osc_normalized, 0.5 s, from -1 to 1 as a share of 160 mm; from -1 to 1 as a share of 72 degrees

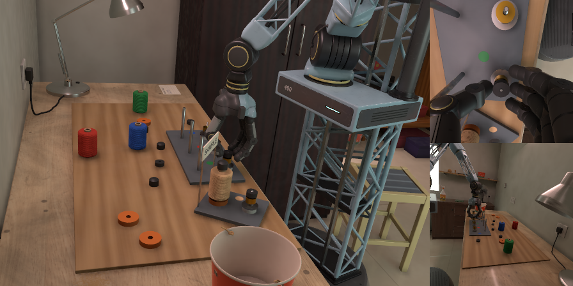R 477 69 82, 1 0 -100, -96 26 -1, 26, tips 0 -26 176, 30 19 177, 0 24 178, -30 18 177. Camera 1171 1010 623, -52 -75 -41, -85 52 11

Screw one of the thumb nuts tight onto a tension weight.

[-0.004, 0.004, 0.078, 0.000, 0.000, 0.078, 0.59, 0.000, -0.009, 0.000, 0.000, 0.018, 0.006, 0.000, 0.008, 0.001, 0.000, 0.024, 0.006]
